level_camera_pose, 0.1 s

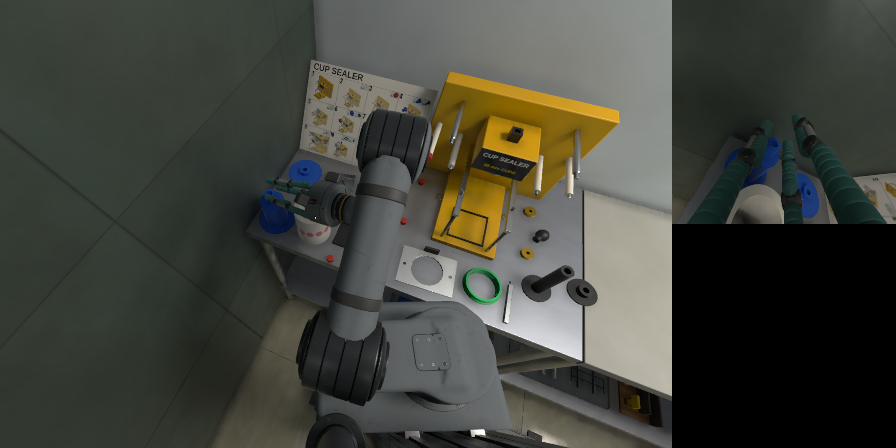R -160 622 464, -84 29 46, -17 -94 28, 36. Base. Head -1 60. Camera 840, 0 87 50, 100 0 0
R460656366416529546483406528036 B500500500 E500500

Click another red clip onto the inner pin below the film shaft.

R455657358412533533474407525036
